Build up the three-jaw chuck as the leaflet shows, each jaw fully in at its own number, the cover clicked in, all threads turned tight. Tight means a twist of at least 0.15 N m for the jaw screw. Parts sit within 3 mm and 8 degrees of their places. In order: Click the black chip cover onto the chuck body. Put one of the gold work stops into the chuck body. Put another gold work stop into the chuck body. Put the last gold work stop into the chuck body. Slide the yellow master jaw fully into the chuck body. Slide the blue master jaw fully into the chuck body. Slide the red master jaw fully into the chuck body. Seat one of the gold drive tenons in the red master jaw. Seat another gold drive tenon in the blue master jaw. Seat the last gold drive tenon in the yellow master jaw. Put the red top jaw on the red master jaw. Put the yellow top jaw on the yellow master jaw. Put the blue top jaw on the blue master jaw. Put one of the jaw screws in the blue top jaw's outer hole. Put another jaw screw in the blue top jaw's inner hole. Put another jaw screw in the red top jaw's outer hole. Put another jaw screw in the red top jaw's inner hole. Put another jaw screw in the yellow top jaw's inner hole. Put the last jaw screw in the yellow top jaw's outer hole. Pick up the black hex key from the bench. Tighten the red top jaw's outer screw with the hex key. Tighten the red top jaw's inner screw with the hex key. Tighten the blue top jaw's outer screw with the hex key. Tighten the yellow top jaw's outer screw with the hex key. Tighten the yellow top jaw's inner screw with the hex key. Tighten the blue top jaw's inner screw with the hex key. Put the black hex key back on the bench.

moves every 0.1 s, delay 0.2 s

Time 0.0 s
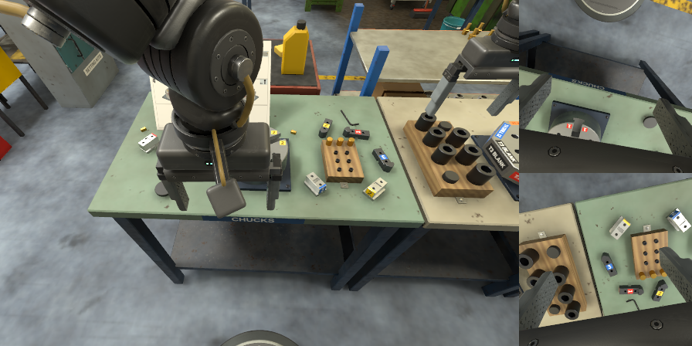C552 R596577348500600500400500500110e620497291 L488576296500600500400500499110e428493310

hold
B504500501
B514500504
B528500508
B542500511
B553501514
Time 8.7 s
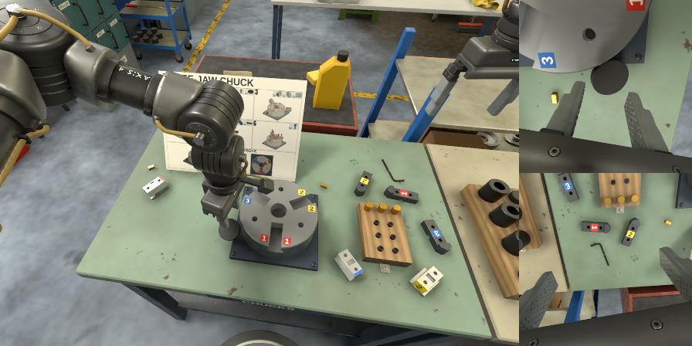C552 R596577348500600500400500500110e620497291 L484633323500600500461500408041e430538328

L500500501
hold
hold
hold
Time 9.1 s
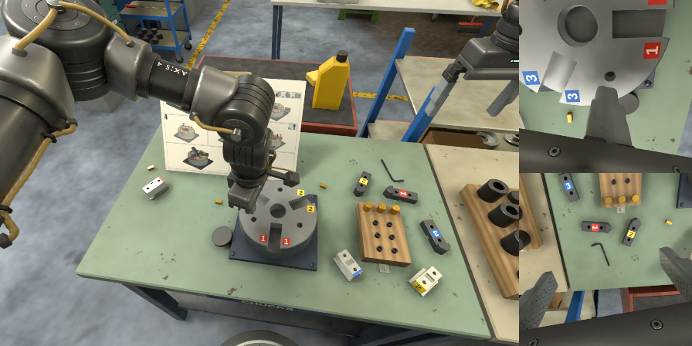C552 R596577348500600500400500500110e620498291 L494633326500600500461500408000e439536328

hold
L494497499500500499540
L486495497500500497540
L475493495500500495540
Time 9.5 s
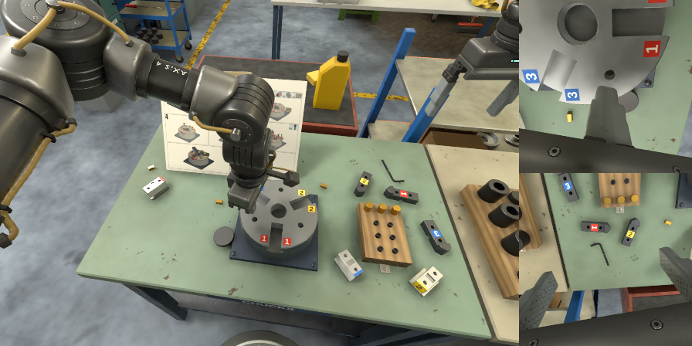C552 R596577348500600500400500500110e620498291 L494633326500600500461500408000e439536328

L469496493499500494540
L466510493499500494540
L467527493499500494531
L474537495
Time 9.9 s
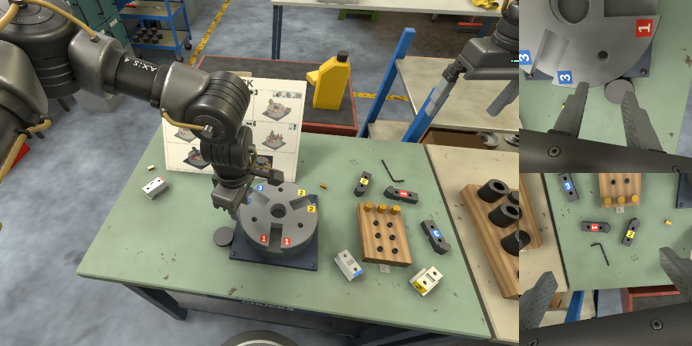C552 R596577348500600500400500500110e620498291 L484631324506600500461502408051e423537327

L482537497500500497500
L490530498500500498500
L493522498
L497511499
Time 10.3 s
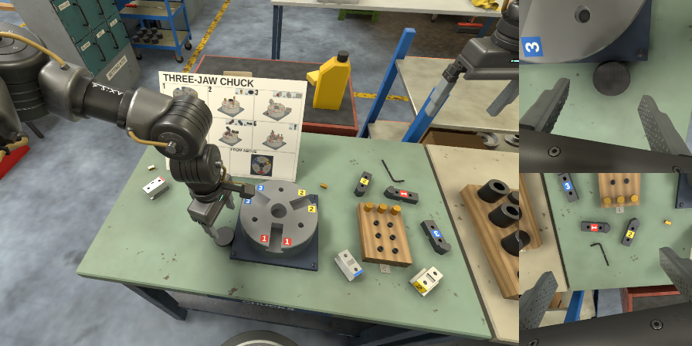C552 R596577348500600500400500500110e620498291 L475644322512599499461504408074e412549326

hold
hold
hold
L500504499500501499500
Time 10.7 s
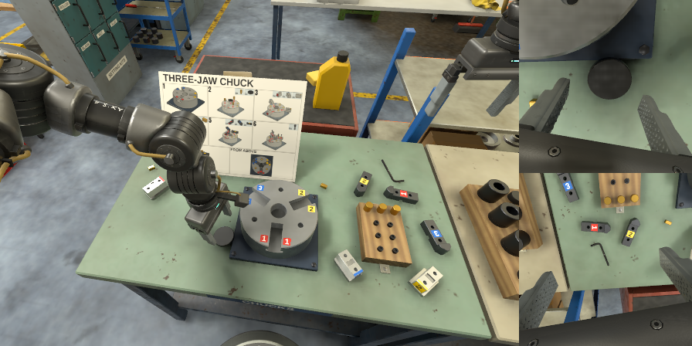C552 R596577348500600500400500500110e620498291 L474648322512599499462504408074e411551326

L501508497
L501514496499501499500
L502516496
L502518498
L503517498
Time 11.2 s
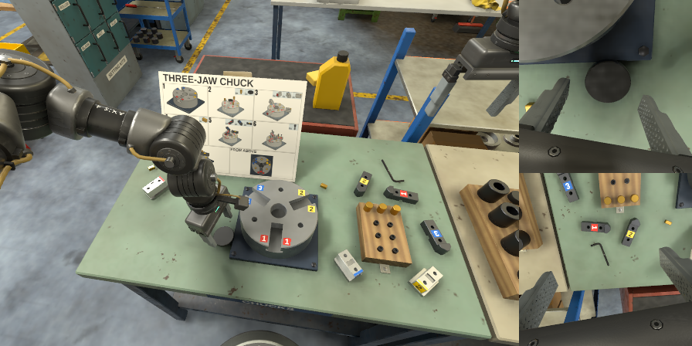C552 R596577348500600500400500500110e620498291 L474652321513599498461503408074e411555326

L502514499
L501509499
L500504500
L500501500
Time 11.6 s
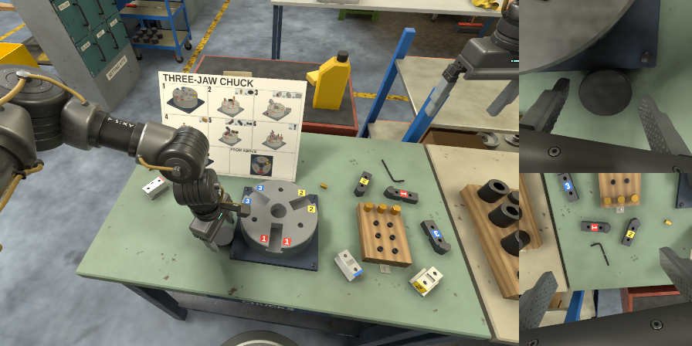C552 R596577348500600500400500500110e620498291 L475658320513599498460503408074e412560326

hold
L501500500500500499460
L500500500500500499460
L500500500500500500460
L499500500500500500460
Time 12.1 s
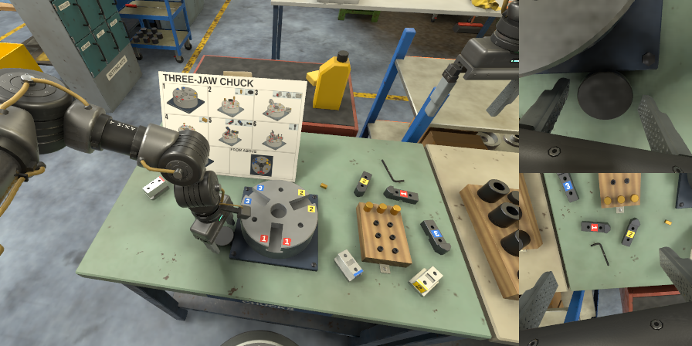C552 R596577348500600500400500500110e620498291 L475659320514599498460504408069e412560326

L500500500500500500490e503496501
L500500500500500500490e502496501
L500500500500500500490e502499500
hold
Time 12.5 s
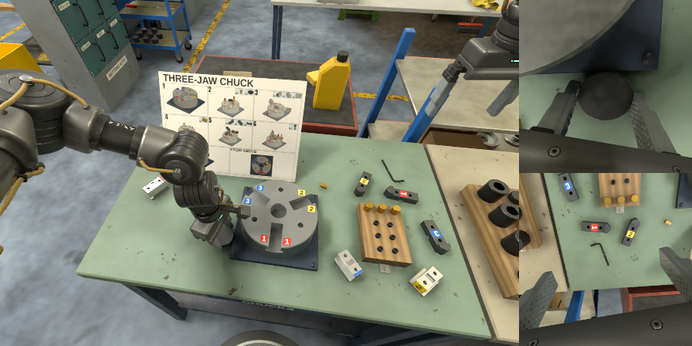C552 R596577348500600500400500500110e620498291 L475659320514599498460504408054e412560326

hold
hold
hold
hold
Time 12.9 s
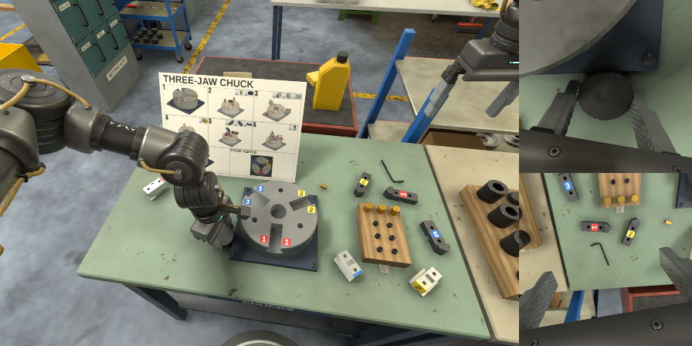C552 R596578348500600500400500500110e620498291 L475659321514599498460504408054e412560326

hold
L499494500
L498487500
L498478500
L498471499
L501461500
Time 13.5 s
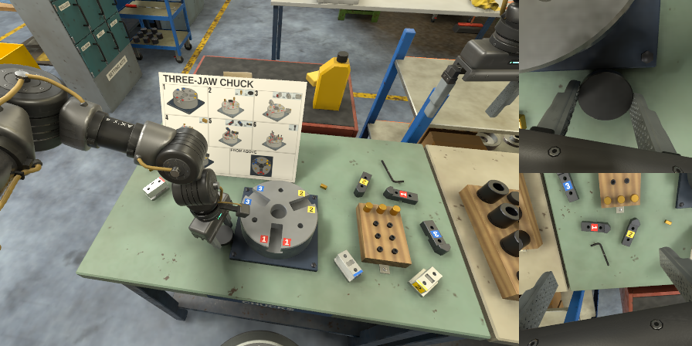C552 R596578348500600500400500500110e620498291 L474655320514599498460504408054e411557326

L504455501500500501500
L516457504500500502500
L529466507500500503500
L542480511500500504500e551480506
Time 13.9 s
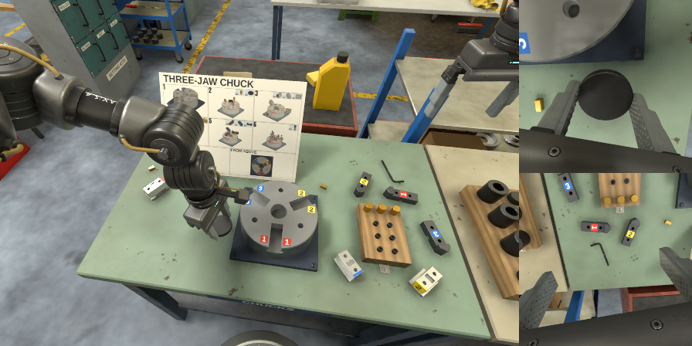C552 R596578348500600500400500500110e620498291 L475641321514599498461504408054e411548326

L548492514501500505500
L551499515501500506500
L549500514501500505500
L544500512501499504500
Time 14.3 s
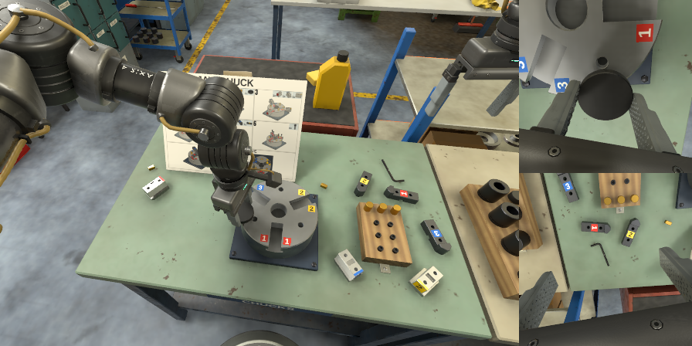C552 R596577348500600500400500500110e620497291 L493634326507600499460502408054e433538328

L536500510501499503500
L527499507501500502500
L519499506501500502500
L510500503
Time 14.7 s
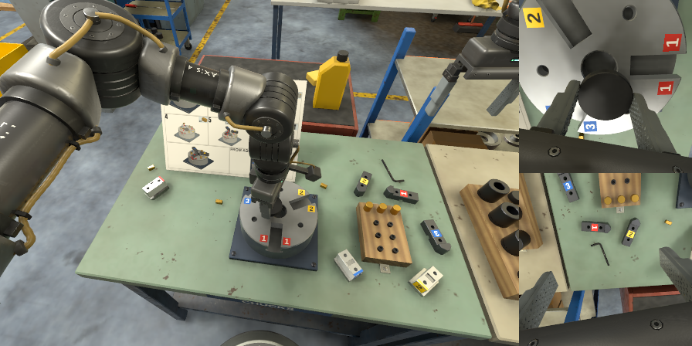C552 R596577348500600500400500500110e620497291 L508634330502600499461500408054e451539327

L504500501
hold
hold
hold
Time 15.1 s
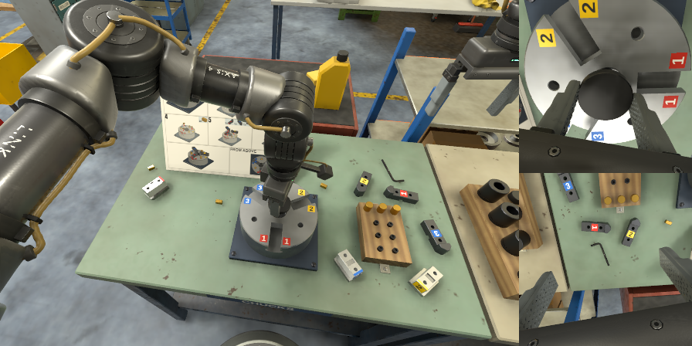C552 R596577348500600500400500500110e620497291 L511634331501600500461500408054e455539326

hold
L500504500
L500508499
L499512498
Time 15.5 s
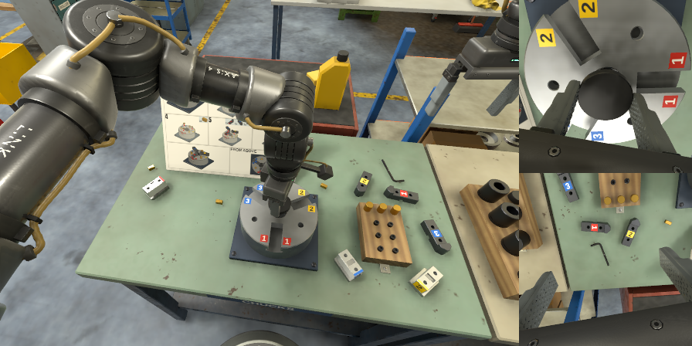C552 R596577348500600500400500500110e620497291 L511634331501600500461500408054e455539326

L499511498
L500511498
L500510499
L500507500
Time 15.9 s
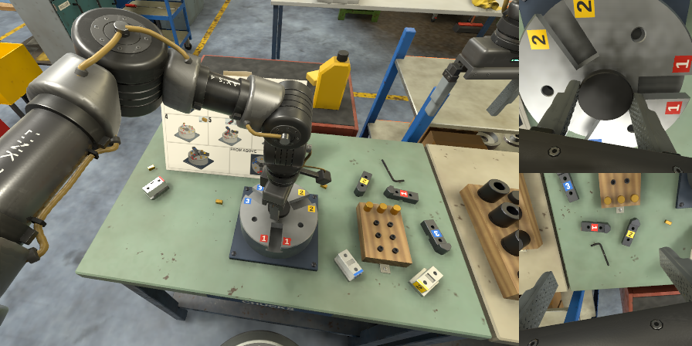C552 R596577348500600500400500500110e620497291 L511638330501600500461500408054e456542326

hold
hold
hold
L500500500500500500510
L500500500500500500509
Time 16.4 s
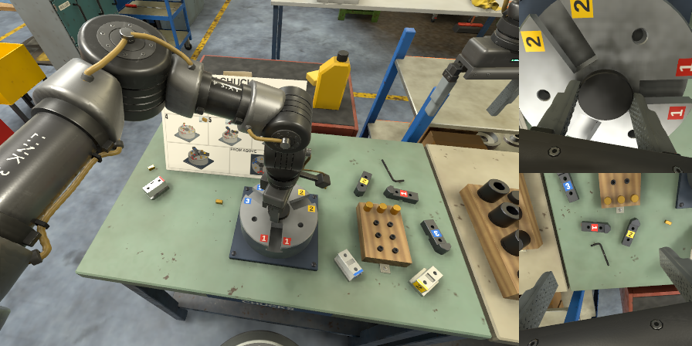C552 R596577348500600500400500500110e620497291 L511640330500600500461500408054e456543326

hold
hold
hold
L500497500
L500495500
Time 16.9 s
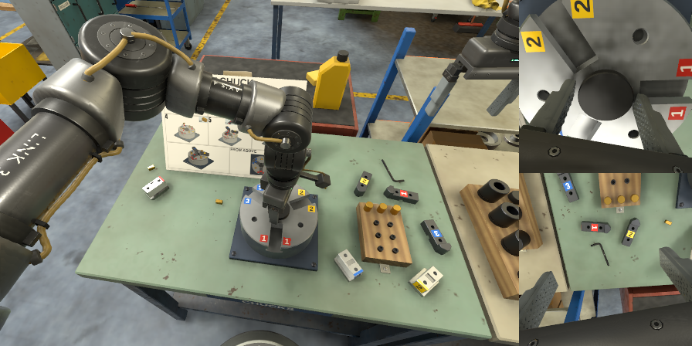C552 R596577348500600500400500500110e620497291 L511640330500600500461500408063e456543326

L500493500
L500494500
hold
L499498500
